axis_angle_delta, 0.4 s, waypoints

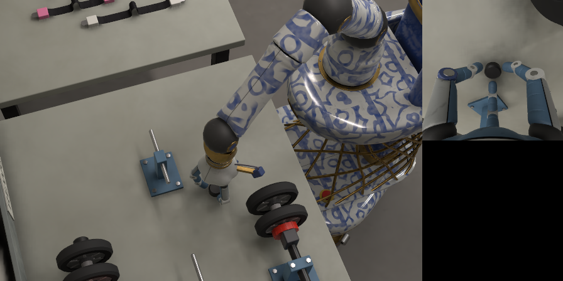R 505 195 26, 0 0 -100, 89 46 0, 41, tips 0 -29 146, 25 14 147, -24 14 147. Base. Camera 810 806 1537, -20 -43 -88, -93 37 3

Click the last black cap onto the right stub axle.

position: 0.0 0.0 -0.9; rotation: 0.69 -0.72 -0.10 0.1; gripper: 1.7; thumb: 0.0 0.6 0.0; index: -0.6 -0.3 0.0; middle: 0.8 -0.5 0.0
base: 0.0 0.0 0.0
